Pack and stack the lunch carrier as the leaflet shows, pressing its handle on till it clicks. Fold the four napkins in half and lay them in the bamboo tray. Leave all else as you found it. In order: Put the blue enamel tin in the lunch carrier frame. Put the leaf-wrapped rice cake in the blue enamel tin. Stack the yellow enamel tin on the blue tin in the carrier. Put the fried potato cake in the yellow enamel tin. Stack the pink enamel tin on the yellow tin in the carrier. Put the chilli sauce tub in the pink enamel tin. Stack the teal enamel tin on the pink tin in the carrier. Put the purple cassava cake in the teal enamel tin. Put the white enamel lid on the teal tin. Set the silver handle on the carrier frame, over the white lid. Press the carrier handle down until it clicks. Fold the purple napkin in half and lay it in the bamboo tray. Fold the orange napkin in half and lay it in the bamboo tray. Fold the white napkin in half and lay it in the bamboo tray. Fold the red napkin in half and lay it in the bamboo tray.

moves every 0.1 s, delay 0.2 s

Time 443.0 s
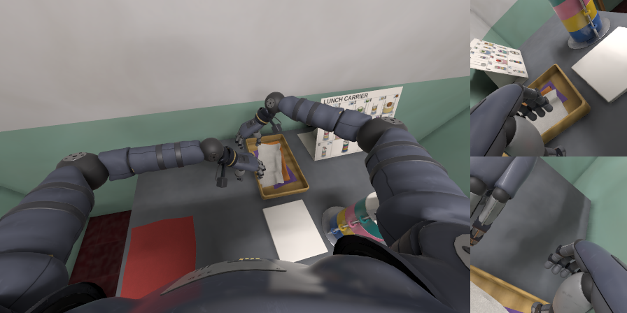C554 R517638363512599501402512488054t515512624i521581626m504581625r488582622l472585609e593572317 L516638323512599502402512487056t515488624i521418625m504418625r487417622l472415609e413582297 E491554

R460498484499498505500t500494500i500506500m500506500r500506500l500505499 L463499483499498504500t500506500i500494500m500494500r500495500l500497499
R460498484500498505500t500497500i500503500m500503500r500503500l500503499 L464498484499499503500t500503500i500497500m500497500r500497500l500498499
R461498483500498504500t500494500i500506500m500506500r500506500l500505498 L466498485499499503500t500506500i500494500m500494500r500494500l500494498
R463498484499499504500t500496500i500503500m500503500r500503500l500502499 L468498486499498503500t500503500i500497500m500497500r500497500l500498499
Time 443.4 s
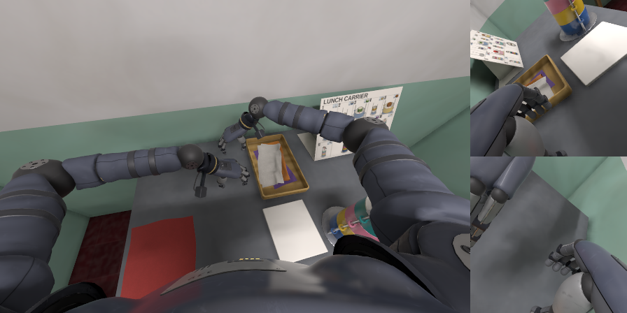C554 R500637356506600500401505484065t515507624i521587626m504587625r487588622l472590609e586575319 L500637315507600502402507484067t515494624i521412625m504412625r487412622l473411609e399579290 E491554

R469499487499499504500t500495500i500505499m500505500r500505500l500504499 L473499488499498503500t500505500i500496500m500496500r500496500l500496499
R476499490500499503500t500496500l500503499 L479499490499499503500
R484499494500499502500i500503500m500503500r500503500 L487499494i500498500m500497500r500497500l500498499
R490499496 L493500497l500499500
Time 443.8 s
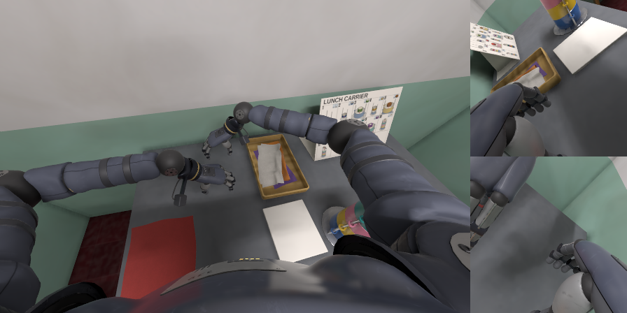C554 R485636350500600499402500482076t515501624i521592625m504592625r487593622l472594607e578578321 L487637309503600501402503481076t515499624i521408625m504408625r487407622l472406607e388576281 E491554

R496500498500500501500 L497500498i500499500
L499500499
hold
hold
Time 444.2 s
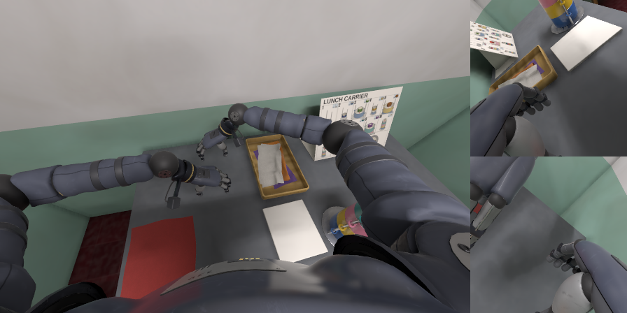C554 R481636348499600499402498482080t515499624i521594626m504594625r487595622l473592608e575578321 L483636308502600500402502481080t515501624i521406625m504405625r487405622l472404607e385575278 E491554

R500498500e500495501 L500498500
R500493500e500490501 L500493500e500490502
R500485500e500484501 L500486500e500483502
R500479500e500480501 L500479500e500480501
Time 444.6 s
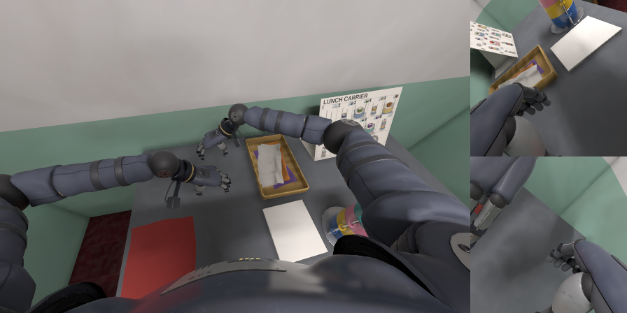C554 R481636348498600499402498482080t515499624i521594626m504594625r487595622l473592608e575578321 L483636308502600500402502481080t515501624i521406625m504405625r487405622l472404607e385575278 E491554

R500475500e500478501 L500475500e500479500
R500476499e500479500 L500476500e500479500
R500479500e500480500 L500479500e500479500
R500481500e500481500 L500481500e500480500
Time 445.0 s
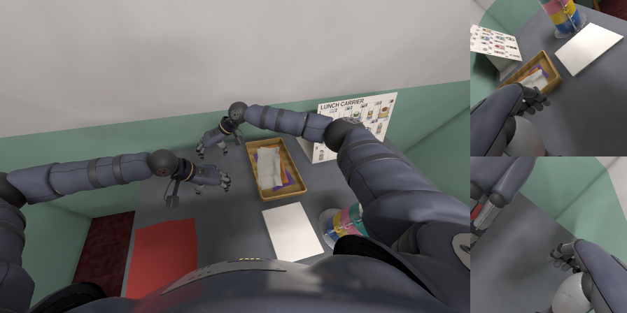C554 R481634348498600499402498482080t515499624i521594626m504594625r487595622l473592608e575578322 L483634308502600500402502481080t515501624i521406625m504405625r487405622l472404607e385574278 E491554

R500481500e500481500 L500481500e500481500
R500481500e500481500 L500481500e500481500
R500482500e500481500 L500482499e500482500
R500482499e500481500 L500482499e500482500
